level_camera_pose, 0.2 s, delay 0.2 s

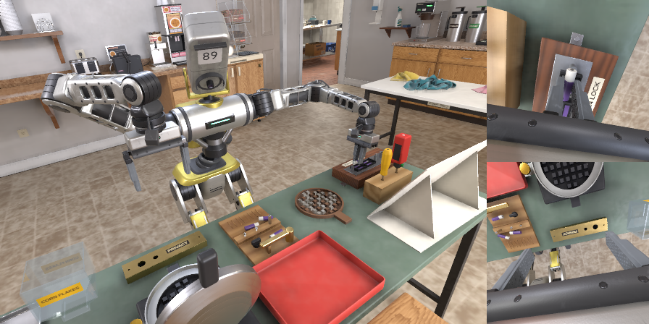R -216 336 583, 0 100 0, -85 0 -53, 110. L 424 578 1033, -10 99 -6, -53 0 85, 13. Base. Camera 671, -4 47 88, 100 8 0
R446584396500600500415500447110 L606645508490599494447500585013 B500500500

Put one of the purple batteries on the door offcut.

L610647510490599494447500585000
